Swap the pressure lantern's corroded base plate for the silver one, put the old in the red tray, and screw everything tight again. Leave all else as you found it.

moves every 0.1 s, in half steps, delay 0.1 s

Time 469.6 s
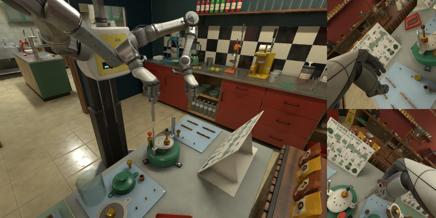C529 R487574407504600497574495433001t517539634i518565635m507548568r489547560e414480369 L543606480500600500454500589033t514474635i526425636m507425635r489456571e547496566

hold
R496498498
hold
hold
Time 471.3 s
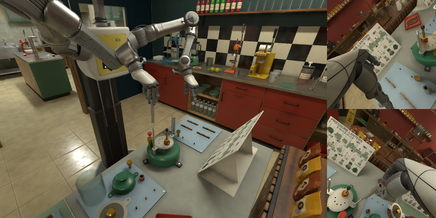C529 R486578407504600498574495433001t517539634i518565635m507548568r489547560e414483367 L543606480500600500454500589074t509510633i516388634m507453580r489456571e547496565

R494526499502500499500e509522495
R497522502
R497518502
R497518500
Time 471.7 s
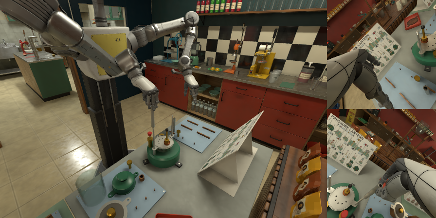C529 R486584407505600499574495433001t517539634i518565635m507548568r489547560e416489366 L543606480500600500454500589074t509510633i516388634m507453580r489456571e547496565

R496516498
Rt500510497i501491497
Rt500509497
Rt498493503i498506503m500499513r500497511
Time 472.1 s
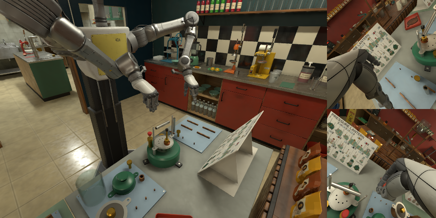C529 R486587407505600499574495433000t518546632i519558633m507548567r489547560e416491365 L543606480500600500454500589074t509510633i516388634m507453580r489456571e547496565

Rt499496503i499503503
Rt499498502i499501502
Rt500503500i500496500
Rt501504500i501494500 Li501500500m500500501
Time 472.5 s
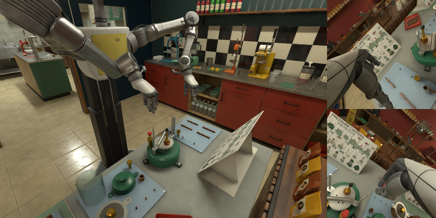C529 R486587407505600499574495433000t517542635i517562636m507547580r489544571e416491365 L543606480500600500454500589074t509510633i516388634m507453580r489456571e547496565

Rt500505498i501494498m500500499 Li503500500m499499512
Rt501511496i502488495m500500497r500500497 Li506500501m499485537
Rt502519493i503482492m500500496 Li507500501m499461550
Rt502518493r500500497 Li506500501m501438540
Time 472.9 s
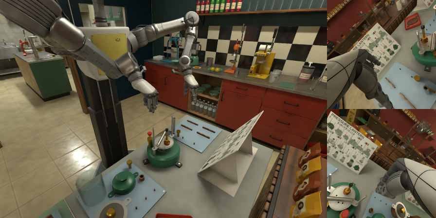C529 R486587407505600499574495433000t518545634i518557635m507547579r489544571e416491365 L543606480500600500454500589074t509510633i519388634m506452596r489456571e547496565

Rt502517494m500500497r500500497 Lm501456518
Rt503515494i503484494m500500497r500500497 Li502500500m501470503
Rm500500497r500500497
Rt503514493m500500497r500501497
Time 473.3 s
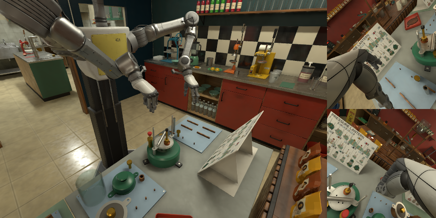C529 R486587407505600499574495433000t518546634i518557635m507548575r489544566e416491365 L543606480500600500454500589103t509510633i525388635m506394636r489456571e547496565

Rt501506497i501493497m500500497r500501497 L490500497496498501500t501495501i500505501m500507500
Rt500500499i500498499m500500497r500501497 L480506493491496502500t501491501i500508501m500511500e504536515
Rt500501499i500499500r500501498 L466514488482492503500t502489500i500511500m500511499e506562524
Ri500499500m499500500r500500501 L453520485475486504500t502490500i500510500m500509500e507580525
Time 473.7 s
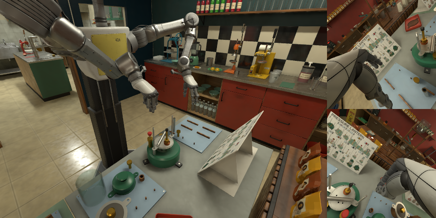C529 R486587407505600499574495433000t518545634i518557635m507548571r489545562e416491365 L541607479500600497453502588095t509505634i526393636m506395636r489456571e547500567

Rm500500502r500500502 L445524482471484505500t502491500i500510500m500509500
Rr500499503 L440526478468484507500t502490500i500510500m500510500
Rm500500502 L440528475468484507500t502489500i500510500m500511500
L438530475468484507500t502490500i500510500m500511500
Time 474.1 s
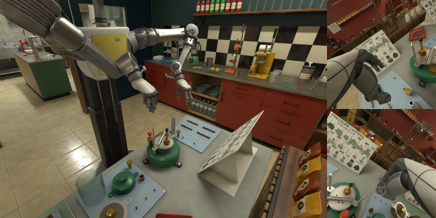C529 R486587407505600499574495433000t518544633i518558636m507548572r489545564e416491365 L530612474497597477443517580070t511493634i525406636m506407635r489456571e549517570

L438528475468484507500t502490500i500510500m500511500
L437528478468484507500t502490500i500511500m500511500e496600472
Ri501498499 L437530478466484506500t501491500i500511500m500511500e491606469
L438530475466484506500t501491501i500506500m500505500e483612468
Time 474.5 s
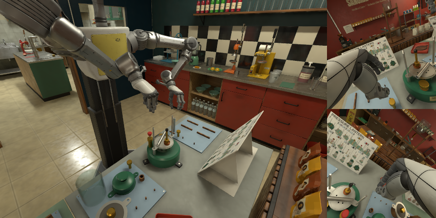C529 R486587407505600499574495433000t518544633i518558636m507548573r489544565e416491365 L518618468496589455432531567044t514480634i526419636m506420635r489456571e549538567

L436530476468484507500t501492501i500506500m500505500e473614468
Ri500497499 L436530476468484507500t500499499i500504499m500502499e464612467
Rt501503499 L443534468469484506500t500494498i500508499m500507499r500500498e461608462
L453542455472486506500t500498500i500502500m501500500r500500501e455602454
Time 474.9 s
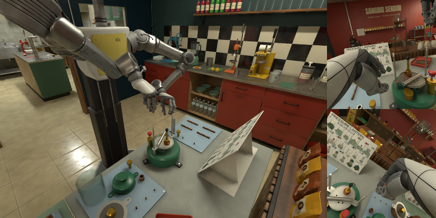C529 R486587407505600499574495433000t518544633i519558635m507548573r489544565e416491365 L505624462499575434423541549027t515471635i526428636m506428635r489456571e543563560

L470546448481490505500t501492499i500503500m500502500r500500499e461580452
L488544446488494501500t501487497i499504498m500504498r500500497e473552452
L501536452t500502500i500498500m500499500r500500501e485528458
L506526462m500498501r500500502e493514468
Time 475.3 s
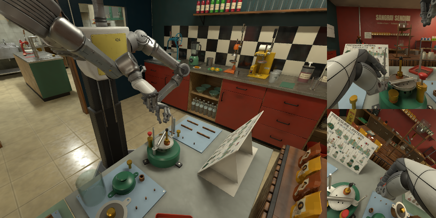C529 R486587407505600499574495433000t518544633i518558635m507548573r489544565e416491365 L499634451503564423418546535015t516464633i525433635m507431634r489456570e535580550

L506516478500500500500
L502506493
hold
hold
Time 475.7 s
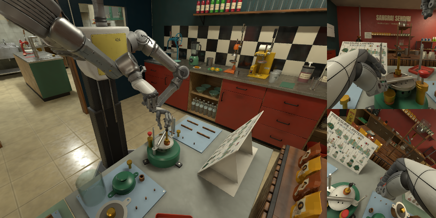C529 R486587407505600499574495433000t518544633i518558635m507548573r489544565e416491365 L500638445503563423418546535024t515469634i526429635m507429635r489456572e534583546

hold
L497504490502498499500
L498510481503498498500
L500512477505496496500
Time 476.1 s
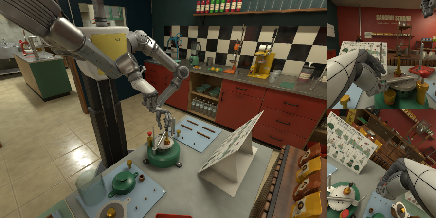C529 R486587407505600499574495433000t518544633i518558635m507548573r489544565e416491365 L500638444503564423418546535024t515470634i526429635m507429635r489456572e533583545

L500512477505496496500
L498512481
L500510487
L500506490
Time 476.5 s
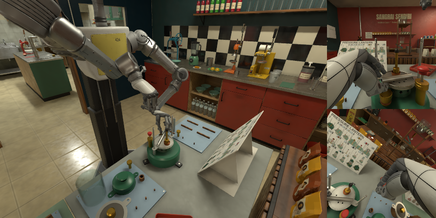C529 R486587407505600499574495433000t518544633i518558635m507548573r489544565e416491365 L500641439506566425418547534024t515470634i526429635m507429635r489456572e531586541

L500506493
L499502496e501500489
Le503498490
hold
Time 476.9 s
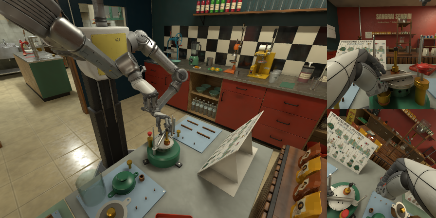C529 R486587407505600499574495433000t518544633i518558635m507548573r489544565e416491365 L501643437506566425418547534024t515470634i526429635m507429635r489456572e531587539

hold
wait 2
L500500503
hold
hold
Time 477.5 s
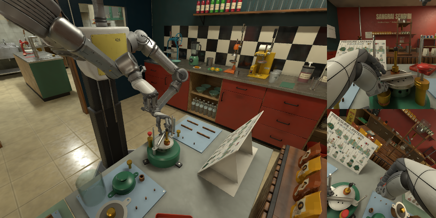C529 R486587407505600499574495433000t518544633i518558635m507548573r489544565e416491365 L501643437506566425418546534024t515470634i526429635m507429635r489456572e531587539

hold
Lt500497500i500503500m500504500
Lt501495500i500505500m500505500
Li500505500m500505500
Lt501496500i500505500m500505500
Lt500497501i500505500m500505500
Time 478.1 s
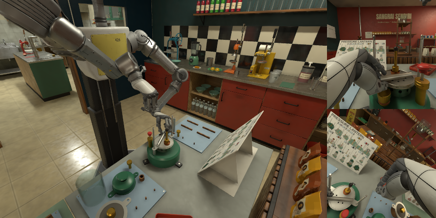C529 R486587407505600499574495433000t518544633i518558635m507548573r489544565e416491365 L501643437506566425418546534015t516465634i526434635m507434636r489456572e531587539

Lt500497501i500505500m500505500
Lt500499500i500501500m500501500
Lt501492497i499504498m500503498r500500498
Lt502484494i498507497m500506496r500500497
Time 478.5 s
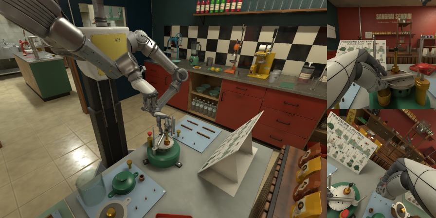C529 R486587407505600499574495433000t518544633i518558635m507548573r489544565e416491365 L501643437506566425418547534011t516464635i526437636m507438636r489456572e531587539

Lt502480492i498509496m500509495r500500497
Lt502482493r500500497
Lt501482493i498511496m499509496r500500497
Lt501488497i499509498m499506498r500500497
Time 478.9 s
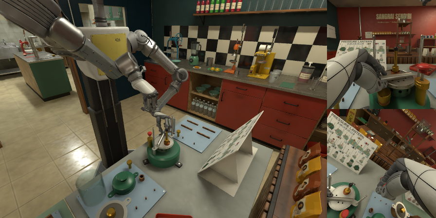C529 R486587407505600499574495433000t518544633i518558635m507548573r489544565e416491365 L501643437506566425418546534008t517462633i525436635m507439635r489456568e531587539

Rt500504499 Lt501488497r500500497
Lt501488497r500499497
R490502493 L497492500502498499500t501487495i498507497r500499497
R473510481 L494480499504496499500t501486495r500499497
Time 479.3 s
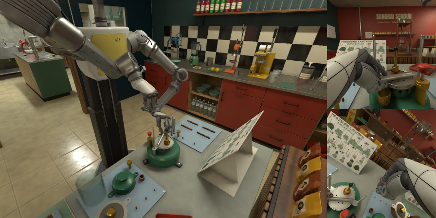C529 R486587407505600499574495433000t518545633i518558635m507548573r489544565e416491365 L501643437506566425418547534009t516463634i526437636m507439635r489456564e531587539

R455520464501500502500 L493474500508496501500t501486495
R437528448e424520470 L492472499511496501500t501487496r500499498
R424534437500500503500e410522471 L493476498513494500500t501487496
R422536434e402524475 L493480498512494503500t501487496r500498499
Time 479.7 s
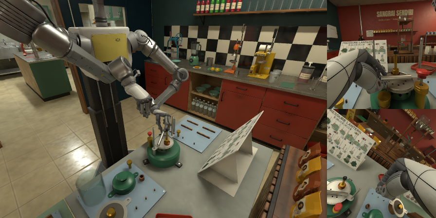C529 R477591399504600499574496433000t518545633i518558636m507548573r489544565e405495360 L500639437508570429417544534008t516462634i525437635m507439635r489455561e532586539

R423538436501500502500e392528477 L493480498512496503500t501487496i499508498
R423538436502500503500e381536483 L494482499512496503500t500487496
R424536437e387534494 L494482499512494503500t500488496
R426532441500500503500e396528502 L494482499514494505500t500488496
